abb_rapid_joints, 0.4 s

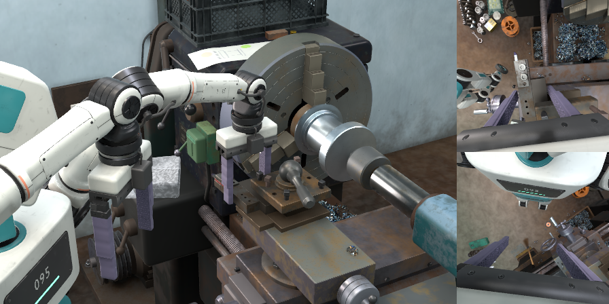R joints 153 3 -102 73 -28 103 -110, 304 28 383, 0 0 -100, 0 100 0, 128. L joints 148 -1 120 94 28 72 74, 351 514 204, -2 1 -100, 66 76 0, 80. Torso joints 378. Camera 785 -868 1113, -28 83 -49, 95 32 -1
T_ROB_R: MoveAbsJ [152.9,3.3,-102.0,72.6,-27.9,102.9,-110.3], vmax, fine, tool0;
T_ROB_R: g_MoveTo 128.0;
T_ROB_L: MoveAbsJ [147.9,-1.3,120.4,94.1,28.4,71.5,74.3], vmax, fine, tool0;
T_ROB_L: g_MoveTo 79.9;
Set_torso [378.1];

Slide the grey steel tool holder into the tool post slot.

T_ROB_L: MoveAbsJ [150.8,2.2,117.6,95.1,26.1,70.8,70.3], vmax, fine, tool0;
